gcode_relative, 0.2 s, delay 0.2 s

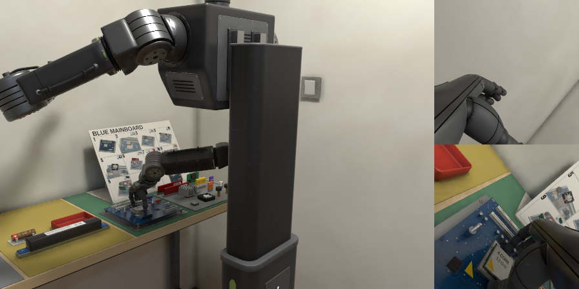R 426 -24 830, 2 -12 -99, 100 1 2, 30, tips 12 10 104, 12 68 105, 5 37 53, -8 36 47, -19 35 43. L 583 74 1306, -12 -98 17, -96 7 -27, 81, tips 13 10 103, 18 -89 104, 3 -89 105, -11 -90 102, -24 -88 86. Base. Camera -622 763 1330, 64 -74 -21, -75 -66 2

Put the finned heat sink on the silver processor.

T1 G91 G1 X0.7 Y-14.7 Z12.2 A0.4 B-0.3 C7.6 S43.7
T1 M100 (thumb) -0.9 2.3 0.2
T1 M100 (middle) 0.0 -0.7 3.8
T1 M100 (ring) 0.0 1.0 -1.4
T1 M100 (little) 0.1 -0.3 2.0
